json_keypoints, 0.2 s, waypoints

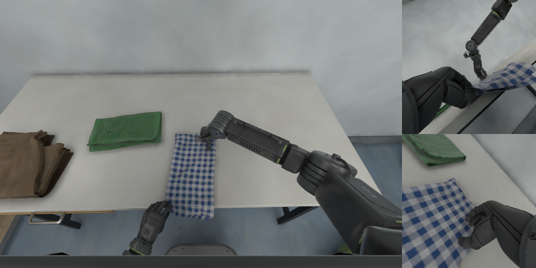R 527 -21 818, -22 2 -98, 93 31 -20, 35, tips 12 15 104, 18 63 105, 4 62 105, -11 64 102, -24 66 92. L 273 108 817, 69 -33 -64, -61 21 -77, 0, tips 14 -38 101, 18 -50 105, 3 -50 105, -11 -45 102, -23 -47 92. Base. Head 0 54. Camera 125 1 1454, 58 0 -81, 0 -100 0
{"right": {"points": [553.4, -23.1, 935.5, 501.5, -29.4, 824.1, 552.5, -12.5, 812.9], "thumb": [12.2, 15.1, 104.4], "index": [17.9, 63.1, 105.4], "middle": [3.7, 62.3, 105.2], "ring": [-10.7, 63.7, 102.4], "little": [-23.6, 66.0, 91.8]}, "left": {"points": [190.3, 147.2, 894.1, 267.3, 109.6, 809.6, 279.5, 105.5, 824.9], "thumb": [14.3, -37.6, 101.4], "index": [17.8, -49.5, 105.1], "middle": [3.2, -49.6, 104.7], "ring": [-10.8, -45.4, 102.3], "little": [-22.7, -46.9, 92.1]}, "base": [0.0, 0.0, 0.000], "head": [0.000, 0.948]}

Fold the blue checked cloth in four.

{"right": {"points": [559.2, -22.6, 934.9, 506.6, -29.1, 823.5, 559.0, -11.8, 812.1], "thumb": [12.4, 15.9, 104.5], "index": [17.9, 63.3, 105.4], "middle": [3.4, 65.5, 106.0], "little": [-23.6, 66.2, 91.7]}, "left": {"points": [196.2, 147.8, 895.6, 273.3, 110.1, 811.1, 285.5, 106.0, 826.4], "thumb": [14.6, -48.8, 96.2], "index": [17.1, -38.7, 101.0], "middle": [3.6, -45.9, 103.3], "ring": [-10.8, -45.8, 102.3], "little": [-22.6, -46.9, 92.2]}, "base": [0.0, -0.1, 0.000]}
